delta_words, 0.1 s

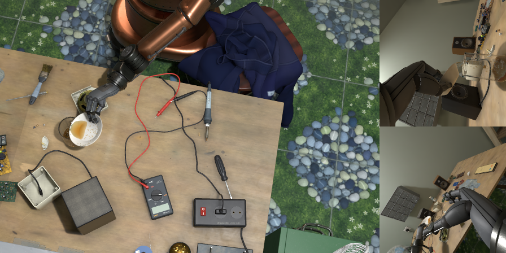R -400 1488 923, 55 -14 -82, -77 29 -56, 81, tips 13 -10 103, 18 89 104, 3 90 105, -11 90 102. L -182 1645 533, -17 54 -82, 74 63 26, 0, tips 16 -33 104, 17 -44 106, 6 -43 105, -10 -43 101. Camera 1775, 6 95 30, 100 -6 0

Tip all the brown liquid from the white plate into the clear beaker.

R right 0 L up 1 tipnear 1 tipright 1t501468481i499524488m498510495r500503499
